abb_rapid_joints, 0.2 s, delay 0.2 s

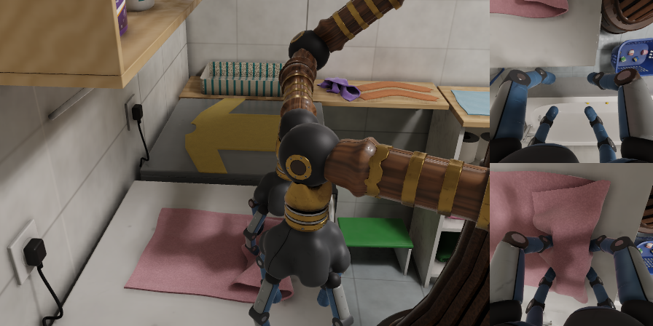R joints 39 51 -101 101 42 -89 -43, 603 -74 43, 12 -6 -99, -33 94 -10, 83, tips 0 -55 178, 49 7 178, 5 48 178, -50 -6 178. L joints 48 64 -92 95 64 -90 67, 690 231 149, 0 0 -100, -94 -34 0, 90, tips 0 55 179, 54 0 178, 0 -55 179, -55 0 179. Torso joints 524. Camera 949 731 723, -28 -83 -48, -95 32 0
T_ROB_R: MoveAbsJ [38.8,50.7,-100.9,100.9,41.6,-88.9,-43.1], vmax, fine, tool0;
T_ROB_R: g_MoveTo 83.4;
T_ROB_R: Set_thumb [0.0,-54.7,178.3];
T_ROB_R: Set_index [48.5,6.6,178.4];
T_ROB_R: Set_middle [5.4,48.3,178.4];
T_ROB_R: Set_ring [-50.3,-6.2,178.4];
T_ROB_L: MoveAbsJ [47.9,63.7,-92.3,94.9,63.6,-89.9,67.4], vmax, fine, tool0;
T_ROB_L: g_MoveTo 90.0;
T_ROB_L: Set_thumb [0.0,55.0,178.5];
T_ROB_L: Set_index [54.5,-0.1,178.5];
T_ROB_L: Set_middle [0.2,-54.6,179.1];
T_ROB_L: Set_ring [-55.3,-0.2,179.1];
Set_torso [524.3];

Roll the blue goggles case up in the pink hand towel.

T_ROB_R: MoveAbsJ [36.7,51.5,-93.3,90.5,59.4,-89.3,-54.3], vmax, fine, tool0;
T_ROB_R: g_MoveTo 66.0;
T_ROB_R: Set_thumb [0.0,-42.5,175.3];
T_ROB_R: Set_index [28.8,0.4,172.4];
T_ROB_R: Set_middle [-0.5,29.4,172.5];
T_ROB_R: Set_ring [-29.9,0.2,172.7];
T_ROB_L: MoveAbsJ [48.0,63.7,-92.3,95.0,63.7,-90.0,67.4], vmax, fine, tool0;
T_ROB_L: g_MoveTo 90.3;
T_ROB_L: Set_thumb [0.0,54.8,178.3];
T_ROB_L: Set_index [55.3,0.0,178.6];
T_ROB_L: Set_middle [0.2,-54.5,179.2];
T_ROB_L: Set_ring [-55.2,-0.2,179.2];
